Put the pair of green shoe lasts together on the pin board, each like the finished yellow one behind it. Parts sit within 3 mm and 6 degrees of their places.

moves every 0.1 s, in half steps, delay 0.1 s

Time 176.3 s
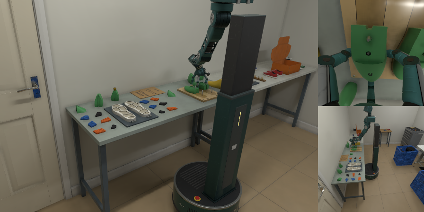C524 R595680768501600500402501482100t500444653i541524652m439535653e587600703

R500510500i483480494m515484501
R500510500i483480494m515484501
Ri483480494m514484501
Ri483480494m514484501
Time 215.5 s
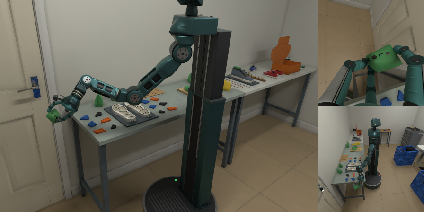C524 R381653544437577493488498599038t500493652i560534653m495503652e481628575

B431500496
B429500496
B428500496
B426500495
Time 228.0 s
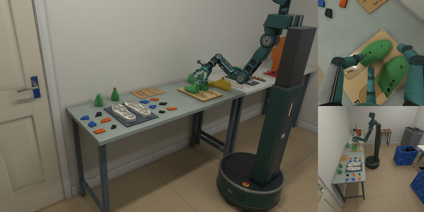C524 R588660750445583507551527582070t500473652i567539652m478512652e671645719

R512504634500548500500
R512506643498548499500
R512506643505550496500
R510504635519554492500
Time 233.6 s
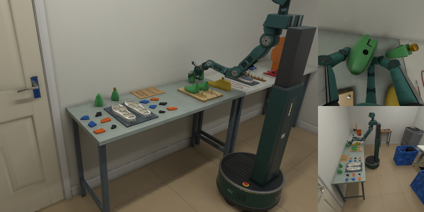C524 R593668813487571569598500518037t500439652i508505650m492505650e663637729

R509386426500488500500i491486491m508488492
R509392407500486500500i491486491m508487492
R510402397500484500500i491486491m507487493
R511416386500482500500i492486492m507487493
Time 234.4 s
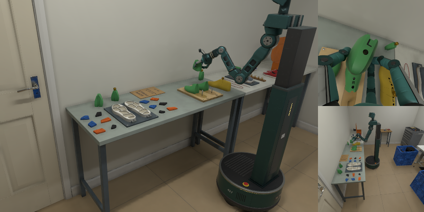C524 R597638769470571564591500542037t500439652i508505650m492505650e668645713

R513526362500478500500i493485492m505487494
R512550369498478501500i494485492m505487494
R513566377498478501500i494485492m504486494
R514572393498482501500i494485492m504486494
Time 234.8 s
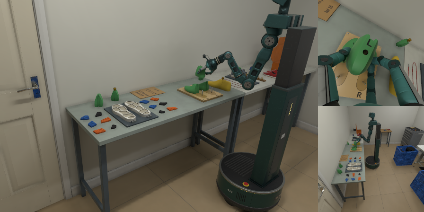C524 R600647741461571559583500555037t500439652i508505650m492505650e682651699

R510572409500484500500i494485493m504486494
R507568435500488500500i494485493m504486494
R505562461i494485493m504486494
R503538482498498501500i494485493m504486494
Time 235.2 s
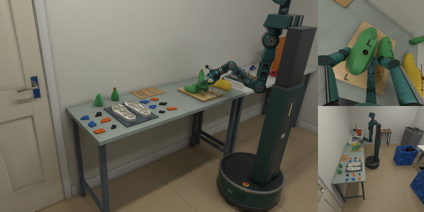C524 R601662727456571556578500562037t500439652i508505650m492505650e697652693

R500514494498498501500t500524498i494485493m504486494
Ri494485493m504486494
Ri494485493m504486494
Ri494485493m504486494
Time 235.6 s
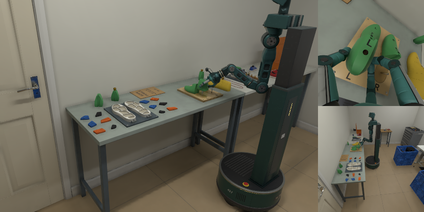C524 R601664726456571555578500563037t500439652i508505650m492505650e698652693

R501498502498500499500i494485493m504486494
R503500503493498498500i494485493m504486494
R503504503i494485493m504486494
R500508500i494485493m504487494
R499512498i494485493m504487494
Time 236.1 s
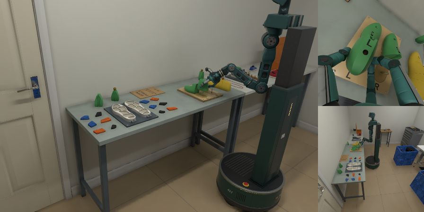C524 R602664726456573552577501563037t500439652i508505650m492505650e698652693

R502512499i494485493m504487494
R502510499i494485493m504487495
R502510499i494485493m504487495
R500510500i494485493m504487495
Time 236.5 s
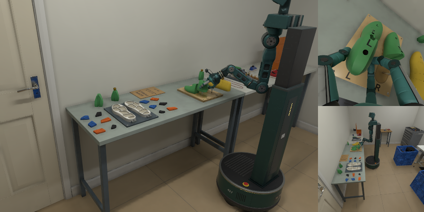C524 R602667726456573552577501563037t500439652i508505650m492505650e699652693

R500510500i494486493m504487495
R500510500i494486493m504487495
R502510499i494486493m504487495
R500510500i494486493m504487495
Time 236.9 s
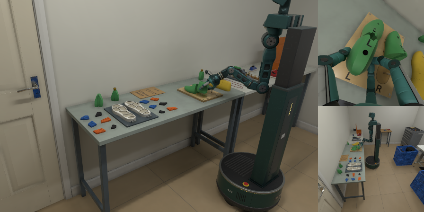C524 R602670726456573552577501563037t500439652i508505650m492505650e700652693

R500510500i494486493m504487495
R502510499i494486493m503487495
R502510499i494486494m503487495
R500510500i494486494m503487495
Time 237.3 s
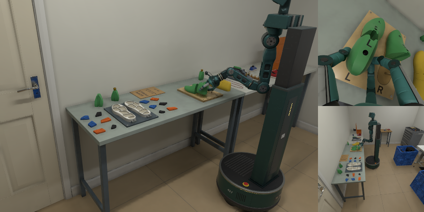C524 R602672726456573552577501563037t500439652i508505650m492505650e701652692

R500510500i494486494m503487495
R500510500i494486493m503487495
R502512499i494486493m503487495
R502512499i494486493m503487495
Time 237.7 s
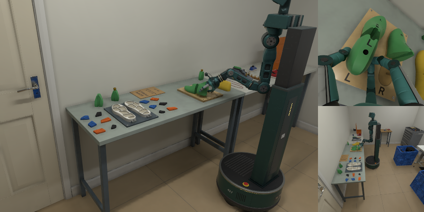C524 R602674726456573552577501563037t500439652i508505651m492505650e702652692

R499510498i494486493m503487495
R500510500i494486493m503487495
R502510499i494486493m503487495
R502506499i494486493m503487495
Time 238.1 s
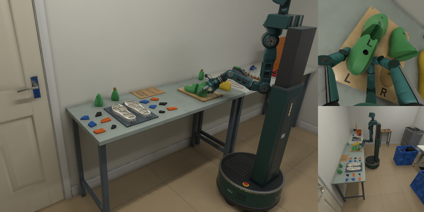C524 R602677726456573552577501563037t500439652i508505651m492505650e703652692

Ri494486493m503487495
R500502500i494486493m503487495
Ri494486493m503487495
Rt500518499i496489495m502490496
Rt500494501i505503500m495503500
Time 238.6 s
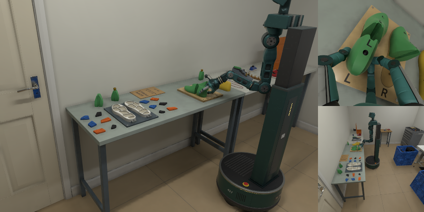C524 R602677726456573553577501563037t500439652i508505651m492505650e703652692

Rt500494500
Rt500493500i505503500m495503500
R500500500t500493500i505503500m495503500
R500500500t500497501i505503500m495503500
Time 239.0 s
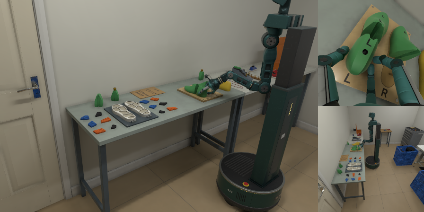C524 R602678726456573552577501563050t500431652i513508650m487507650e703652692

Rt500498501i507504501m493504502
Rt500498501i508504502m492504503
Rt500497500
Rt500496500
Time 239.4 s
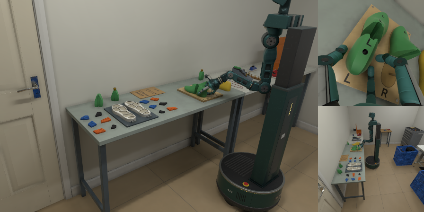C524 R602678726456573552577501563064t500427653i521512652m479512652e703652692

Rt500496500
Rt500496500
Rt500496500
Rt500495499
R500480500t500495499
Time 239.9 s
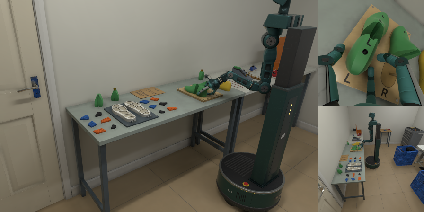C524 R602678726456573552577501563071t500420653i522513652m478513652e703652692

R500446500499500502500t500495499
R501434502491496511500t500496499
R502446506482488522500t500497499
R502460508475484528500
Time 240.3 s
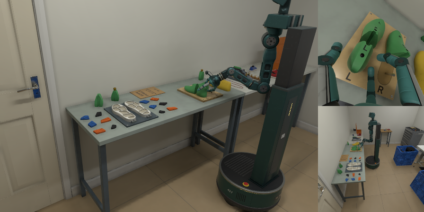C524 R602668726451573548576508565074t500415652i522513652m478513652e702652691

R503466510474486533500t500499500
R503460516481492527500
R501446523490500514500
R497440526494502508500
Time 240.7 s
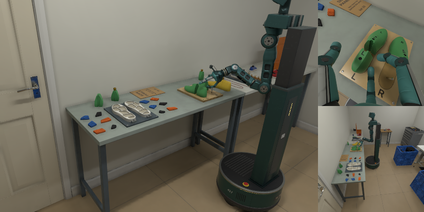C524 R602657729433567532566533567075t500414652i522513652m478513652e702652690

R499448525493502511500
R501466518493500511500
R500484508
hold
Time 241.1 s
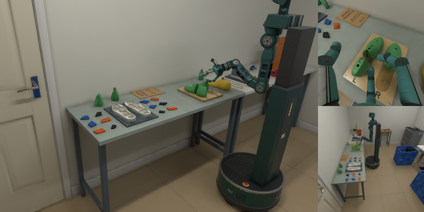C524 R602650733430565530564540565075t500414652i522513652m478513652e698652692

R499500498500500500500
hold
hold
hold
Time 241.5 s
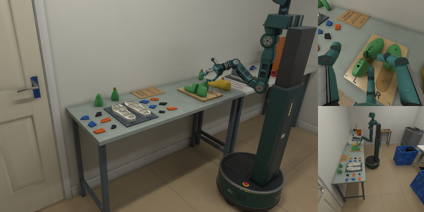C524 R602649733429564529564540565075t500414652i522513652m478513652e698652692

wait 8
B500500505
B500500512
B501500522
B501500530
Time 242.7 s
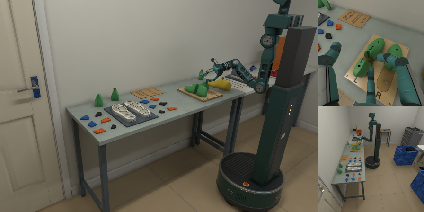C524 R600650731429564528563540567075t500414652i522513652m478513652e698652692

B501500538
R499500498 B501500545
B502500553
B502500560
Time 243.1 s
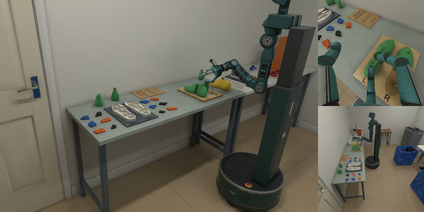C524 R595650718426565519554540574075t500414652i522513652m478513652e696652691

B502500565
B503500570
R499500498 B503500575
B503500579
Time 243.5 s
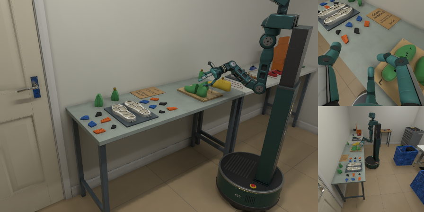C524 R588649692424564502537540584075t500414652i522513652m478513652e693652689

B502500581
B503500584
B503500585
B503500585
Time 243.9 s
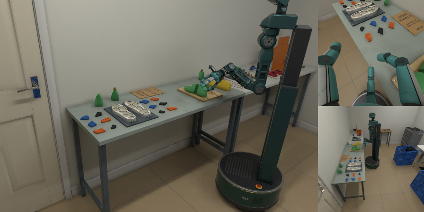C524 R587650667425565486518540590075t500414652i522513652m478513652e690652685

B502500585
B503500584
B503500582
B503500579
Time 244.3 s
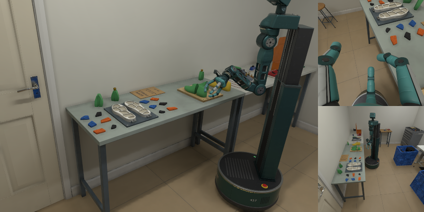C524 R592650638430565468496540591075t500414652i522513652m478513652e688652681

B502500575
B502500570
B502500565
B502500559
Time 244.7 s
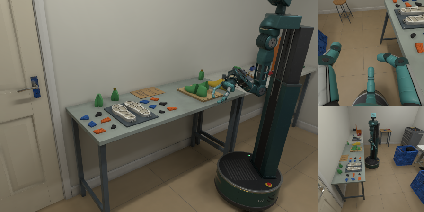C524 R603650615439565454476540588075t500414652i522513652m478513652e687652678

B502500552
R498500501 B502500545
B502500538
B501500529
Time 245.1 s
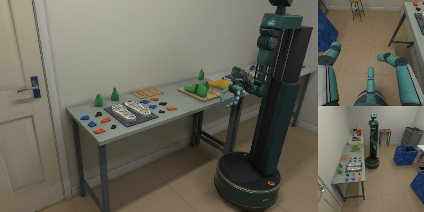C524 R614650599447565445462540583075t500414652i522513652m478513652e687652675

R501500502 B501500520
B500500512
R499500502 B501500505
B506500502
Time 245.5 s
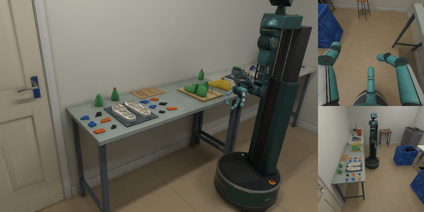C524 R617650596450565443459540582075t500414652i522513652m478513652e687652674

B514500503
B523500507
B532500510
B540501513
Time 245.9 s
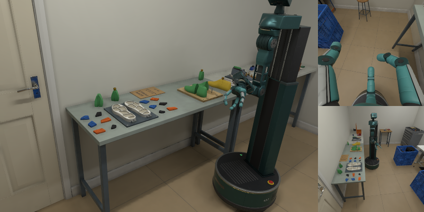C524 R612649593450564442458540581075t500414652i522513652m478513652e678652671

B547501515
B554501516
B560501516
B565501519
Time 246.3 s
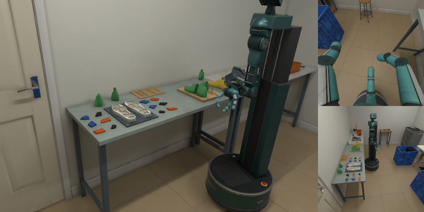C524 R596649582453564440454540579075t500414652i522513652m478513652e658652662

B568501520
B571501520
B572501521
R502500499 B573502521
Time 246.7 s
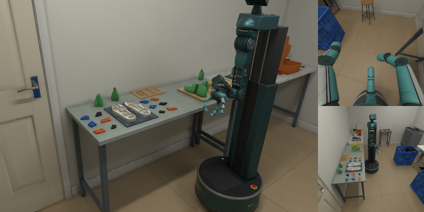C524 R574650565456564437450540577075t500414652i522513652m478513652e631652649

B571502521
B569501519
B566501517
B562501518
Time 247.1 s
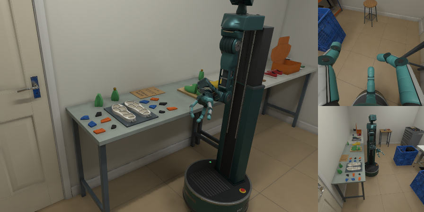C524 R553650547460565435445540573075t500414652i522513652m478513652e606652635

B556501517
B550501514
R502498501 B543501512
B536501510
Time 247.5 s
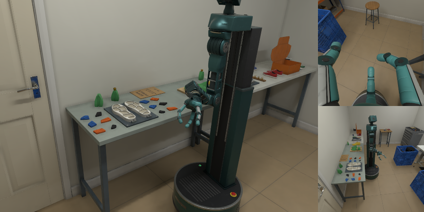C524 R538650532463565433442540571075t500414652i522513652m478513652e588652623

B528501507
B519500504
B509500501
B505500496
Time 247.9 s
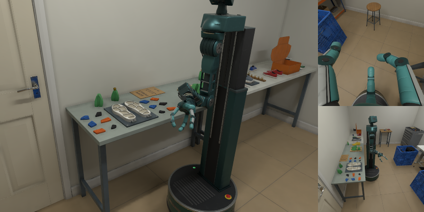C524 R531650525465565432441540570075t500414652i522513652m478513652e580652618

B511500484
B523500467
R491504498 B534499450
R486506496 B542498437
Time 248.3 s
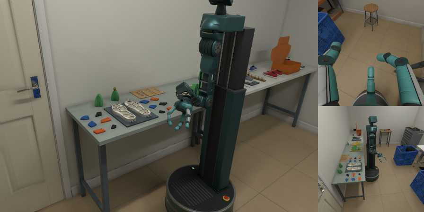C524 R521649527460564434444540573075t500414652i522513652m478513652e573652615

B547497430
B549497428
R501498504 B548497429
B544497436
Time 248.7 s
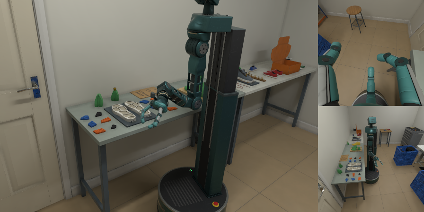C524 R483650534448565444460540583075t500414652i522513652m478513652e553652611

B537498446
B527499460
B516499476
R508496500
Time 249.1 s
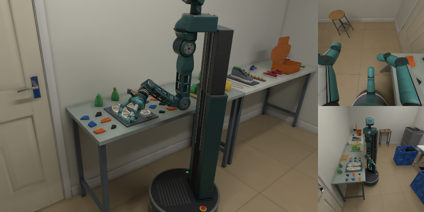C524 R457650545441565452473540587075t500414652i522513652m478513652e540652610

R510496499
hold
hold
hold
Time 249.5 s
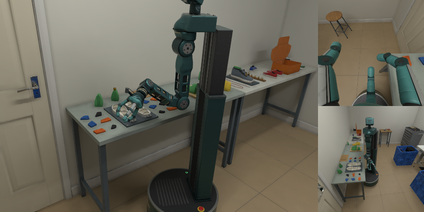C524 R458649545440564452473540588075t500414652i522513652m478513652e540652610

hold
hold
hold
R488502531503512497500
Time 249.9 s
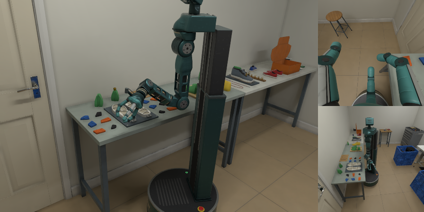C524 R458650545440564452473540588075t500414652i522513652m478513652e540652610

R474506564504524493500
R459510594502534493500
R452512611501540496500
R451514621494544500500
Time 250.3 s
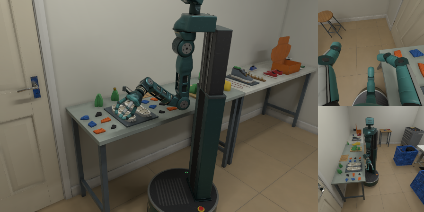C524 R451651560435568465491540591075t500414652i522513652m478513652e543652610

R450514624489544505500
R448514626491546505500
R448514624492546502500
R446514625494546502500
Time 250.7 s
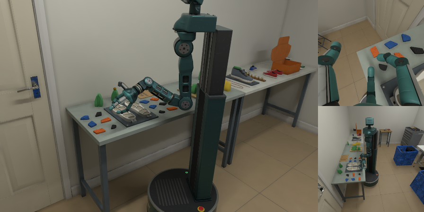C524 R441654587426565482519546587075t500414652i522513652m478513652e546652609

R444514626494544502500
R446514625492544500500
R446514625490544501500
R445514628489544499500
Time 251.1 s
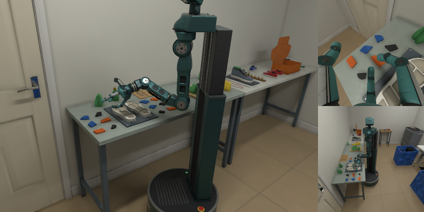C524 R428657617423564504547552571075t500414652i522513652m478513652e540652609

R444514626489544497500
R444512626489544493500
R445512623491544484500
R444510619491544471500
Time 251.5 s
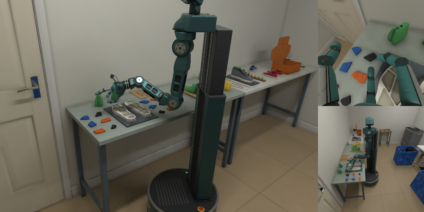C524 R418660640429568519566554552075t500414652i522513652m478513652e525651615

R446508612490546461500
R450506597492544452500
R456506582494540445500
R465504565496534447500
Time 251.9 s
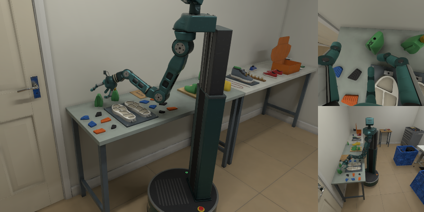C524 R407663665467588533594527521075t500414652i522513652m478513652e499642626

R475506547498528452500
R482510531498520465500
R489514518499512477500
R496512507
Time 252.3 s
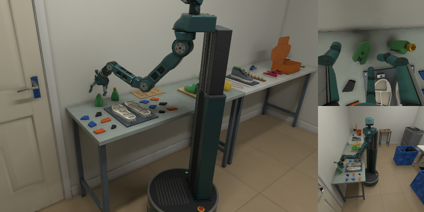C524 R404665672495594534600503506075t500414652i522513652m478513652e483629631

hold
R500500500500500500500
hold
hold
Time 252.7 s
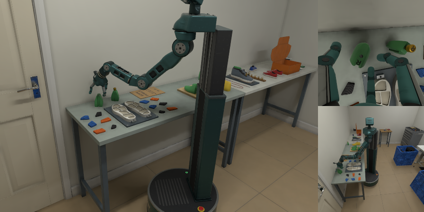C524 R404666673499594534600500505075t500414652i522513652m478513652e482628631

R504526501500496500500
R506552500501492502500
R508562500
R504554501
